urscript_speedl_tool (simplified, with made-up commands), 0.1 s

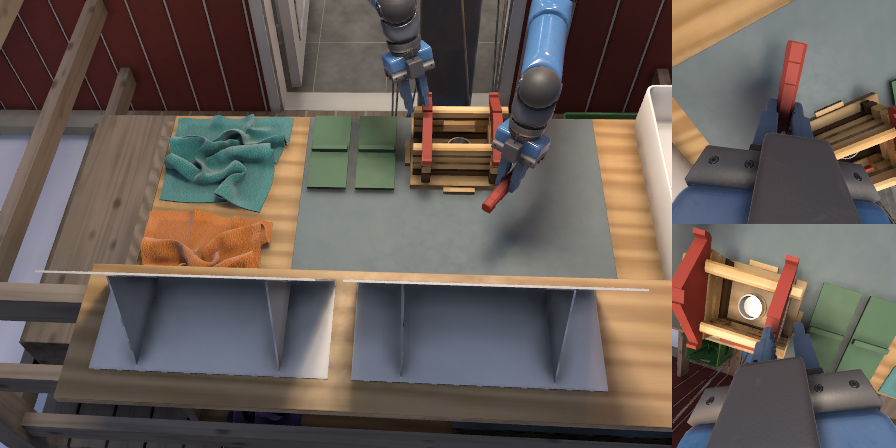R 91 1164 1110, 18 94 -30, -93 6 -37, 26. L 263 1199 913, -17 96 -21, -77 1 64, 19. Base. Camera 1366, -6 82 57, 100 7 0

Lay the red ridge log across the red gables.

right: speedl(in_tool([-0.038, 0.048, -0.002, 0.43, 0.16, -0.97]), a=5)
right: rq_move(185)
left: speedl(in_tool([-0.030, 0.236, -0.095, -0.27, -0.01, 1.06]), a=5)
left: rq_move(255)
set_base([0.000, 0.000, 0.00])
